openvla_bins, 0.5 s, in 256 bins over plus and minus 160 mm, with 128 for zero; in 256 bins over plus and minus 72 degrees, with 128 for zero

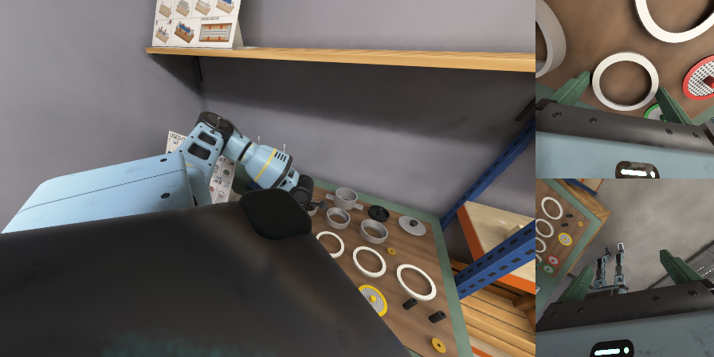R 459 184 -48, 1 79 61, 44 55 -71, 110. L 106 199 679, 0 79 61, -16 60 -78, 110. Base. Head 64 38. Camera 598, 0 -79 -62

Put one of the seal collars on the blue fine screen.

128 128 128 128 128 128 255 128 127 127 128 128 128 213 128 128 128 128 128
